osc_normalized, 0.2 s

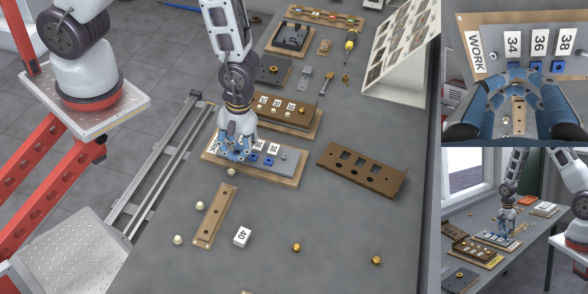R 426 -378 52, 0 -1 -100, 41 -91 1, 0, tips 19 -2 144, 18 7 145, -18 4 146, -18 -4 145. Base. Camera -115 -864 830, 49 49 -72, 71 -70 1

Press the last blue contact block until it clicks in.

[0.000, 0.000, -0.025, 0.000, 0.000, 0.000, 1.00, -0.002, -0.065, 0.061, 0.000, 0.081, 0.106, 0.000, 0.071, 0.109, 0.000, -0.080, 0.107, 0.000, 0.000, 0.000]
